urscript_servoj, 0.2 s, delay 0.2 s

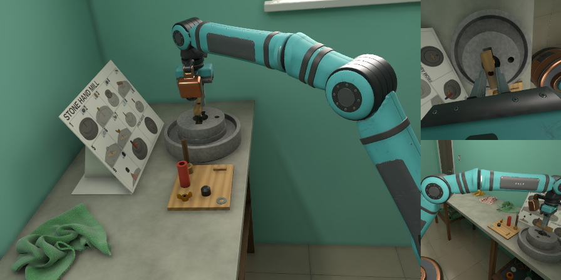R joints 23 28 62 0 89 -129, 866 -340 155, 0 0 -100, -96 -27 0, 21. Camera 305 755 736, 38 -77 -51, -92 -38 -10
servoj([0.3992, 0.4924, 1.0850, -0.0017, 1.5567, -2.2443])
rq_move(206)

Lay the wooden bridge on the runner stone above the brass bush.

servoj([0.3998, 0.4896, 1.1264, -0.0015, 1.5181, -2.2450])
rq_move(255)
